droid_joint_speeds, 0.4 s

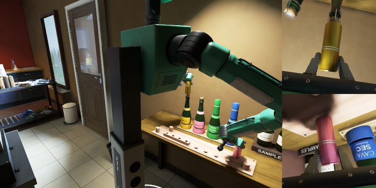R joints 48 45 -112 97 -20 -58 -60, 527 -270 88, 77 -3 -64, 5 100 1, 42. L joints 63 42 -87 131 15 -101 -82, 538 182 401, 73 22 -64, -28 96 0, 42. Torso joints 864. Base. Camera -431 -683 700, 49 82 -30, 85 -52 -2

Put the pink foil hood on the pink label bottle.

[0.00, 0.00, 0.00, 0.00, 0.00, 0.00, 0.00, 0.64, -0.27, -0.04, -0.21, -0.29, -0.38, 0.28, 0.14, 0.63, 0.000, 0.000, 0.000, 0.000]
